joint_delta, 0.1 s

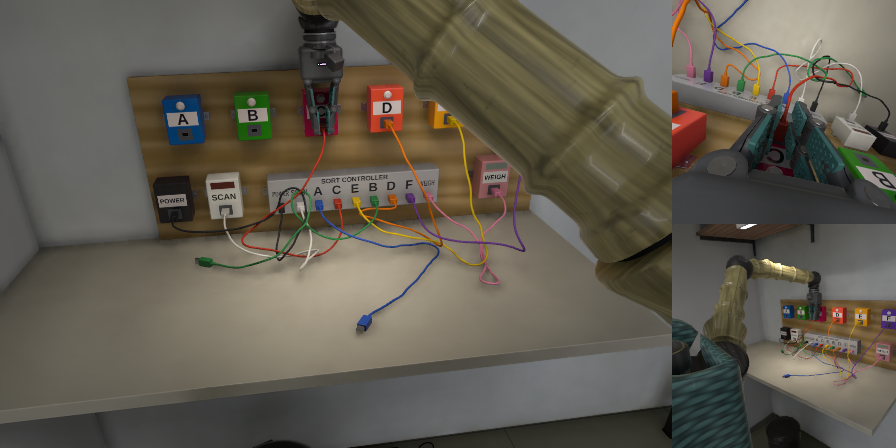R joints 128 24 -80 73 48 -80 -9, 474 -931 275, 0 3 -100, 98 18 0, 16. Torso joints 609. Base. Camera 386 39 527, 6 -89 -44, -100 -6 -3

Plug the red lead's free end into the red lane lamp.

R501498500503500502499484 B500500500
